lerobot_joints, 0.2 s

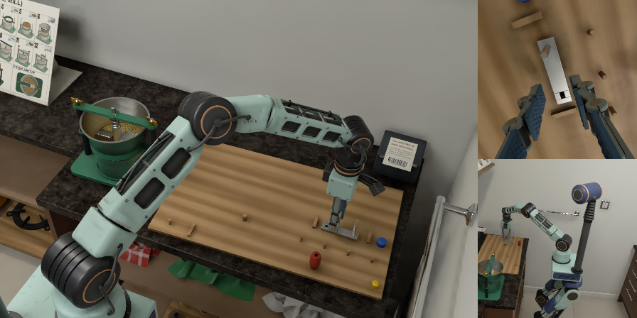R joints 19 56 -33 69 29 63 38, 528 -377 881, 0 -1 -100, -100 3 0, 36. Torso joints 337. Base. Camera -432 -477 2013, 66 25 -71, 38 -92 2
{"j1.pos": 19.5, "j2.pos": 55.9, "j3.pos": -32.6, "j4.pos": 68.5, "j5.pos": 29.5, "j6.pos": 63.3, "j7.pos": 38.5, "grip.pos": 26, "t1.pos": 336.7, "forward.pos": 0.0, "left.pos": 0.0, "turn_left.pos": 0.0}

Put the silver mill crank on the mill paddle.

{"j1.pos": 19.6, "j2.pos": 56.2, "j3.pos": -32.2, "j4.pos": 68.8, "j5.pos": 29.6, "j6.pos": 62.6, "j7.pos": 37.8, "grip.pos": 26, "t1.pos": 336.7, "forward.pos": 0.0, "left.pos": -0.1, "turn_left.pos": 0.0}
